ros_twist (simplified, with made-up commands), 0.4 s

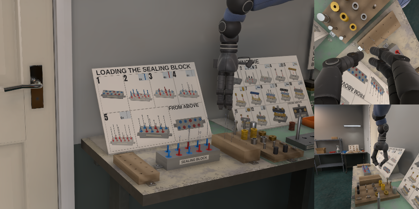R 702 -268 158, -6 9 -99, -23 97 10, 12, tips 0 -18 177, 15 17 178, -15 16 178. Base. Camera 167 1181 559, 47 -84 -26, -87 -50 3

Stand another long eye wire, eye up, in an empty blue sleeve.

twist: {linear: {x: 0.002, y: -0.006, z: -0.039}, angular: {x: 0.00, y: 0.00, z: 0.00}}
gripper: {position: 0.012}
thumb: {thumb_x: 0.000, thumb_y: 0.000, thumb_z: 0.000}
index: {index_x: 0.000, index_y: 0.000, index_z: 0.000}
middle: {middle_x: 0.000, middle_y: 0.000, middle_z: 0.000}
cmd_vel: {linear: {x: 0.000, y: 0.000}, angular: {z: 0.000}}
